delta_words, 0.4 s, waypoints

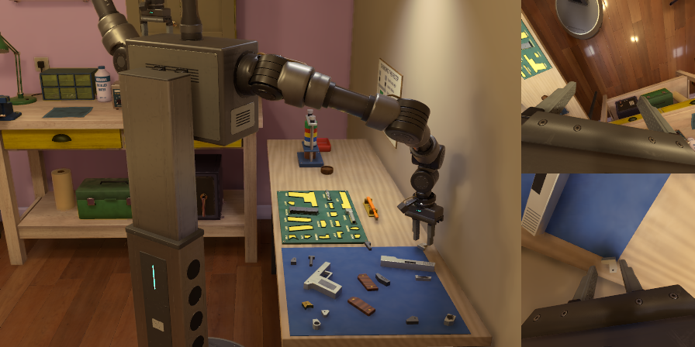R 515 833 1574, 8 100 0, -63 5 77, 40. L -387 285 2121, 0 100 0, -84 0 55, 110. Base. Camera 863, 0 36 93, 100 0 0

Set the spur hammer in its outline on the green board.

R down 18 away 2 cw 1 L right 0 B500500500
